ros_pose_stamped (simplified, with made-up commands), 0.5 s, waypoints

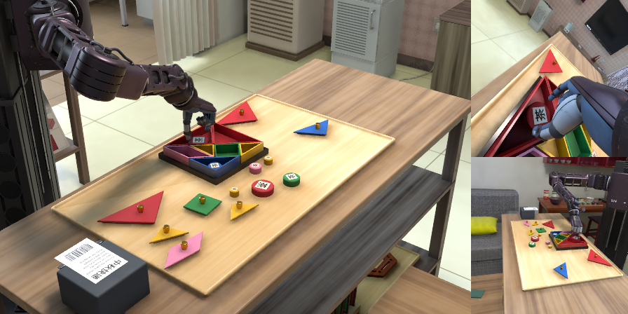R 392 -145 56, 0 0 -100, 67 74 0, 35, tips 13 7 105, 13 71 105, 6 36 60, -8 34 54, -18 34 47. Base. Camera 459 -1608 838, 1 86 -51, 100 -2 -1
pose: {position: {x: 0.3917, y: -0.1455, z: 0.0565}, orientation: {x: 0.362, y: 0.932, z: 0.000, w: 0.002}}
gripper: {position: 0.0349}
thumb: {thumb_x: 0.0129, thumb_y: 0.0065, thumb_z: 0.1046}
index: {index_x: 0.0126, index_y: 0.0715, index_z: 0.1054}
middle: {middle_x: 0.0056, middle_y: 0.0364, middle_z: 0.0599}
ring: {ring_x: -0.0081, ring_y: 0.0337, ring_z: 0.0537}
little: {little_x: -0.0183, little_y: 0.0341, little_z: 0.0469}
base: {forward: 0.0000, left: 0.0000, turn_left: 0.000}

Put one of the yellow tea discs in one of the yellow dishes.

pose: {position: {x: 0.3921, y: -0.1455, z: 0.0665}, orientation: {x: 0.364, y: 0.931, z: 0.002, w: 0.003}}
gripper: {position: 0.0350}
thumb: {thumb_x: 0.0129, thumb_y: 0.0061, thumb_z: 0.1046}
index: {index_x: 0.0126, index_y: 0.0717, index_z: 0.1054}
middle: {middle_x: 0.0056, middle_y: 0.0370, middle_z: 0.0612}
ring: {ring_x: -0.0081, ring_y: 0.0337, ring_z: 0.0557}
little: {little_x: -0.0173, little_y: 0.0331, little_z: 0.0499}
base: {forward: 0.0000, left: -0.0001, turn_left: 0.000}
